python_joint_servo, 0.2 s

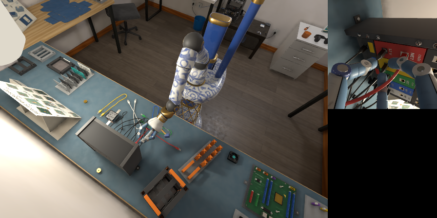R joints 11 35 11 115 32 -36 5, 683 -97 147, 82 -31 -48, 22 -60 77, 22, tips 0 -18 146, 17 10 146, -17 9 146. Torso joints 515. Base. Camera 915 93 953, -49 -18 -85, -44 89 7
arm.servo_j([0.200, 0.617, 0.186, 2.007, 0.565, -0.635, 0.094])
arm.gripper.move(0.022)
arm.move_thumb(0.000, -0.018, 0.146)
arm.move_index(0.017, 0.010, 0.146)
arm.move_middle(-0.017, 0.009, 0.146)
torso.move(0.515)
base.move(0.000, 0.000, 0.000)

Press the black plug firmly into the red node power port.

arm.servo_j([0.199, 0.619, 0.185, 2.003, 0.567, -0.634, 0.092])
